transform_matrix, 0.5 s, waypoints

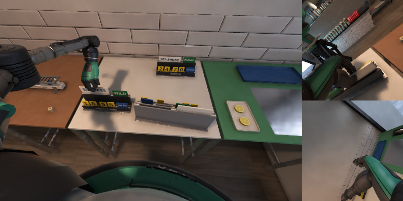R 336 -363 605, 66 75 6, 74 -63 -21, 96, tips 15 -12 123, 21 106 124, 4 106 125, -13 107 122, -28 104 102. L 420 426 132, -4 -1 -100, 98 18 -4, 1, tips 15 -38 124, 23 -55 125, 7 -54 125, -10 -42 56, -22 -42 51. Base. Head 15 53. Camera 72 19 613, 58 16 -80, 26 -97 0
right matrix: 0.117 0.745 0.657 0.336 -0.179 -0.635 0.752 -0.363 0.977 -0.205 0.059 0.605; gripper: 0.096; thumb: 0.015 -0.012 0.123; index: 0.021 0.106 0.124; middle: 0.004 0.106 0.125; ring: -0.013 0.107 0.122; little: -0.028 0.104 0.102
left matrix: -0.176 0.983 -0.044 0.420 0.984 0.176 -0.008 0.426 0.000 -0.045 -0.999 0.132; gripper: 0.001; thumb: 0.015 -0.038 0.124; index: 0.023 -0.055 0.125; middle: 0.007 -0.054 0.125; ring: -0.010 -0.042 0.056; little: -0.022 -0.042 0.051
base: 0.000 0.000 0.000
head: 0.263 0.927

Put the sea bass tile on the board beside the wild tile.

left matrix: -0.176 0.984 -0.043 0.420 0.984 0.176 -0.007 0.426 0.001 -0.043 -0.999 0.112; gripper: 0.000; thumb: 0.016 -0.046 0.121; index: 0.023 -0.051 0.124; middle: 0.006 -0.051 0.123; ring: -0.010 -0.042 0.057; little: -0.021 -0.042 0.051
head: 0.262 0.926
